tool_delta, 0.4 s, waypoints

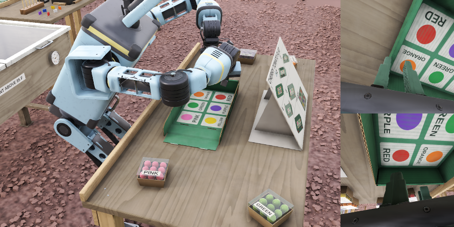R 206 735 1408, 4 85 52, -100 4 0, 0. L 154 742 1525, -1 100 0, -14 0 -99, 24. Base. Camera 1636, -2 53 85, 100 4 0

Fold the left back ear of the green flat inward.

R563588449477508452500 L541527496501499448503 B500500500
